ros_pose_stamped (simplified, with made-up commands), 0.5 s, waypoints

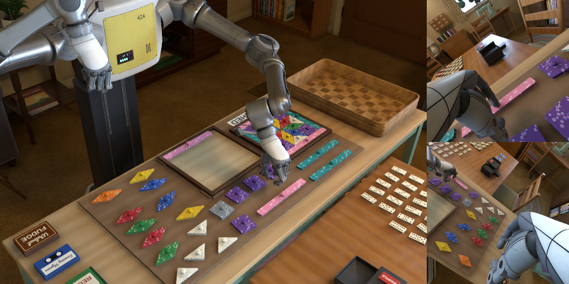R 445 -352 452, -37 0 -93, 93 0 -37, 11, tips 17 31 122, 18 70 123, 7 47 80, -10 44 71. L 759 48 55, 2 -9 -100, -99 12 -3, 11, tips 17 -31 122, 18 -70 123, 7 -47 80, -11 -43 71. Base. Camera 1460 -905 1092, -57 56 -60, 70 71 0
right_pose: {position: {x: 0.4450, y: -0.3520, z: 0.4521}, orientation: {x: -0.695, y: -0.694, z: 0.137, w: 0.133}}
right_gripper: {position: 0.0107}
right_thumb: {thumb_x: 0.0166, thumb_y: 0.0315, thumb_z: 0.1220}
right_index: {index_x: 0.0179, index_y: 0.0701, index_z: 0.1235}
right_middle: {middle_x: 0.0066, middle_y: 0.0468, middle_z: 0.0804}
right_ring: {ring_x: -0.0103, ring_y: 0.0438, ring_z: 0.0713}
left_pose: {position: {x: 0.7589, y: 0.0484, z: 0.0551}, orientation: {x: 0.663, y: -0.748, z: 0.042, w: 0.021}}
left_gripper: {position: 0.0112}
left_thumb: {thumb_x: 0.0165, thumb_y: -0.0313, thumb_z: 0.1219}
left_index: {index_x: 0.0181, index_y: -0.0701, index_z: 0.1234}
left_middle: {middle_x: 0.0070, middle_y: -0.0473, middle_z: 0.0802}
left_ring: {ring_x: -0.0111, ring_y: -0.0434, ring_z: 0.0713}
base: {forward: 0.0000, left: 0.0000, turn_left: 0.000}

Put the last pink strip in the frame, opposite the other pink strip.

right_pose: {position: {x: 0.4448, y: -0.3524, z: 0.4520}, orientation: {x: -0.695, y: -0.693, z: 0.137, w: 0.133}}
right_gripper: {position: 0.0108}
right_thumb: {thumb_x: 0.0163, thumb_y: 0.0311, thumb_z: 0.1218}
right_index: {index_x: 0.0173, index_y: 0.0704, index_z: 0.1235}
right_middle: {middle_x: 0.0064, middle_y: 0.0468, middle_z: 0.0808}
right_ring: {ring_x: -0.0103, ring_y: 0.0438, ring_z: 0.0712}
left_pose: {position: {x: 0.8062, y: 0.0520, z: 0.0405}, orientation: {x: 0.675, y: -0.736, z: 0.043, w: 0.016}}
left_gripper: {position: 0.0104}
left_thumb: {thumb_x: 0.0165, thumb_y: -0.0318, thumb_z: 0.1228}
left_index: {index_x: 0.0180, index_y: -0.0699, index_z: 0.1233}
left_middle: {middle_x: 0.0070, middle_y: -0.0474, middle_z: 0.0804}
left_ring: {ring_x: -0.0111, ring_y: -0.0433, ring_z: 0.0699}
base: {forward: 0.0000, left: -0.0001, turn_left: 0.000}
